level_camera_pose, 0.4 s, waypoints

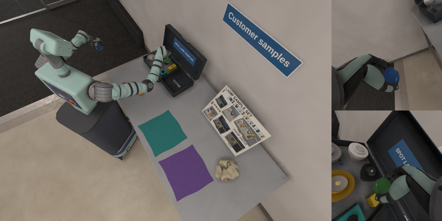R -3 1067 1001, 0 100 -1, 57 1 82, 44, tips 13 10 104, 18 67 105, 3 68 105. L -596 1035 1126, 0 100 0, -48 0 -88, 45, tips 13 -11 105, 18 -67 105, 3 -69 106. Base. Camera 1207, -1 90 44, 100 2 0
R499767500500600499557501582044t500500500i500500500m500500500 L351759531500600500452500412045t500500500i500500500m500500500 B500500500

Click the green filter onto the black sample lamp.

R496772517500600500557500582030t501518497i499489499m500493499 L351759531499600500451500413030t501483498i499511499m501507499
